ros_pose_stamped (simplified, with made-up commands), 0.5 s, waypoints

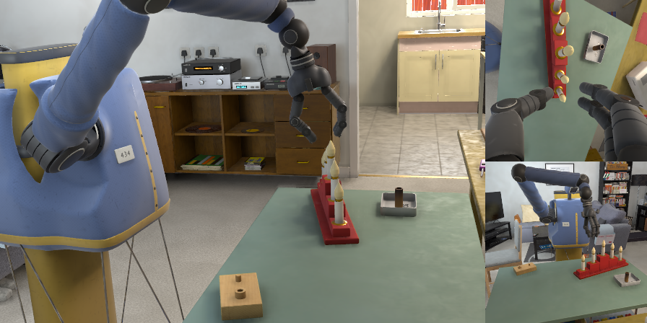R 701 65 267, 24 11 -96, 92 28 27, 45, tips 0 -35 177, 15 33 178, -15 33 178. Camera 1117 -1446 615, -38 89 -26, 92 38 -6
pose: {position: {x: 0.7007, y: 0.0655, z: 0.2674}, orientation: {x: 0.586, y: 0.799, z: 0.119, w: 0.064}}
gripper: {position: 0.0452}
thumb: {thumb_x: 0.0000, thumb_y: -0.0345, thumb_z: 0.1767}
index: {index_x: 0.0152, index_y: 0.0331, index_z: 0.1777}
middle: {middle_x: -0.0152, middle_y: 0.0333, middle_z: 0.1781}

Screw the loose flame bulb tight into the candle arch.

pose: {position: {x: 0.6941, y: 0.0625, z: 0.2847}, orientation: {x: 0.582, y: 0.794, z: 0.153, w: 0.085}}
gripper: {position: 0.0453}
thumb: {thumb_x: 0.0000, thumb_y: -0.0346, thumb_z: 0.1766}
index: {index_x: 0.0152, index_y: 0.0338, index_z: 0.1776}
middle: {middle_x: -0.0152, middle_y: 0.0337, middle_z: 0.1781}
